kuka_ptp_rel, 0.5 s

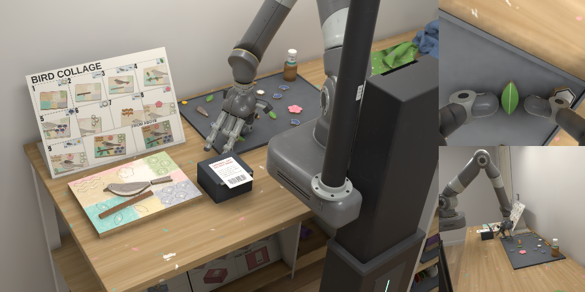R joints 30 44 29 124 -52 28 -81, 479 -13 18, -2 5 -100, -32 95 5, 28, tips 0 -27 158, 30 122 159, 0 24 160, -30 125 157. Torso joints 849. Base. Camera -720 960 1136, 64 -48 -60, -58 -81 3

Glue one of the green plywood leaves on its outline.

PTP_REL {A1 -0.69, A2 0.75, A3 -0.81, A4 -0.23, A5 -0.54, A6 -0.78, A7 0.87}
GRIP(26.7)
SET_thumb({thumb_x 0.0, thumb_y 2.5, thumb_z 0.5})
SET_middle({middle_x 0.0, middle_y -2.1, middle_z 0.0})
